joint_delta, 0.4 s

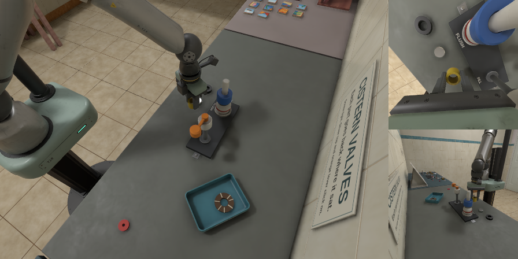R joints -53 41 -13 95 12 46 -32, 441 385 73, 0 0 -100, 92 -40 0, 32. Torso joints 526. Camera 712 -33 646, -30 46 -83, 87 49 -4

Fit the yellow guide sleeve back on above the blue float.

R532486521360462648347490
